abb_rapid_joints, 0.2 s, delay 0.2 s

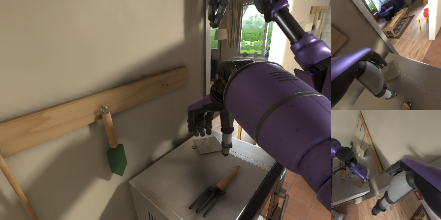R joints 155 41 -94 103 -67 99 -117, 509 -241 504, 0 0 -100, 100 0 0, 168, tips 26 -19 216, 37 182 218, 7 183 219, -22 184 213, -49 181 180. L joints 95 22 -79 102 92 -65 8, 638 -82 67, -1 1 -100, -28 96 2, 124, tips 26 -7 217, 37 -157 220, 7 -157 219, -22 -158 213, -48 -160 190. Torso joints 636. Camera 792 539 501, 5 -91 -42, -100 -2 -9
T_ROB_R: MoveAbsJ [154.9,41.2,-93.8,103.4,-67.3,98.9,-116.7], vmax, fine, tool0;
T_ROB_R: g_MoveTo 168.0;
T_ROB_R: Set_thumb [26.2,-18.5,216.2];
T_ROB_R: Set_index [36.9,182.3,218.3];
T_ROB_R: Set_middle [6.9,183.1,219.3];
T_ROB_R: Set_ring [-21.9,183.8,212.8];
T_ROB_R: Set_little [-49.1,180.7,180.0];
T_ROB_L: MoveAbsJ [95.1,21.8,-79.5,101.9,91.9,-65.1,7.7], vmax, fine, tool0;
T_ROB_L: g_MoveTo 123.9;
T_ROB_L: Set_thumb [26.0,-6.9,217.4];
T_ROB_L: Set_index [36.7,-156.9,219.5];
T_ROB_L: Set_middle [6.7,-157.2,219.1];
T_ROB_L: Set_ring [-21.7,-157.8,212.7];
T_ROB_L: Set_little [-47.7,-160.1,189.7];
Set_torso [635.6];

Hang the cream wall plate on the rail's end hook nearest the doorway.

T_ROB_R: MoveAbsJ [154.8,41.3,-93.9,103.7,-67.3,98.7,-116.5], vmax, fine, tool0;
T_ROB_L: MoveAbsJ [93.7,17.8,-79.2,98.1,92.7,-63.9,2.1], vmax, fine, tool0;
T_ROB_L: g_MoveTo 124.3;
T_ROB_L: Set_thumb [26.1,-6.0,218.0];
T_ROB_L: Set_index [36.7,-157.5,219.7];
T_ROB_L: Set_middle [6.7,-157.0,219.1];
T_ROB_L: Set_ring [-21.7,-158.0,212.7];
T_ROB_L: Set_little [-48.0,-161.6,189.4];
Set_torso [638.0];
